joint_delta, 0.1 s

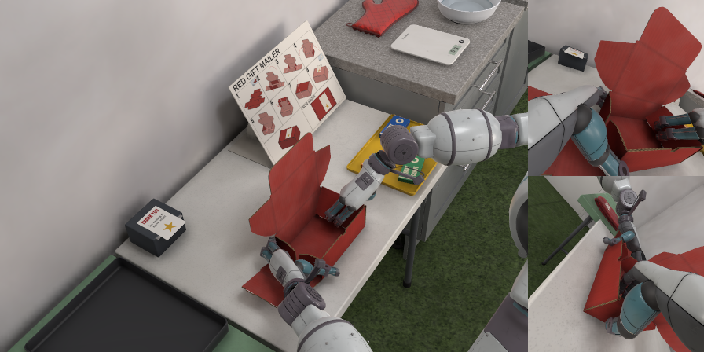R joints 32 39 -43 106 53 -46 -47, 606 -88 40, 39 2 -92, 20 98 10, 43, tips 21 25 154, 30 89 155, 6 87 155. L joints 22 38 -34 96 74 -25 26, 618 91 40, 1 -83 -55, -100 -1 0, 119, tips 20 34 137, 29 -152 137, 6 -147 143. Torso joints 540. Base. Camera 22 942 1338, 46 -56 -69, -81 -58 -8

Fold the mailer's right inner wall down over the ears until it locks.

R500499500499501501499485t501504500i500500500m500501500 L502499498500502497498500t500496503i501505503m500505502 B500500500
